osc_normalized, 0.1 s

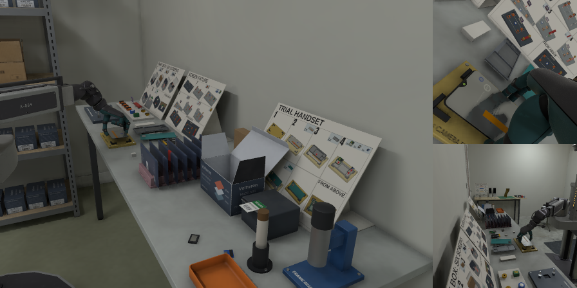R 446 477 839, 3 -7 -100, 95 32 1, 70, tips 15 4 122, 24 88 122, 6 89 123, -8 30 68, -17 31 60. Base. Camera 645 -1088 1345, 16 92 -35, 99 -16 2

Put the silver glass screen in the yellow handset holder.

[0.003, -0.001, -0.011, 0.000, 0.000, 0.000, -0.18, 0.000, 0.000, 0.000, 0.000, 0.000, 0.000, 0.000, 0.000, 0.000, 0.000, 0.000, 0.000, 0.000, 0.000, 0.000, 0.000, 0.000, 0.000]
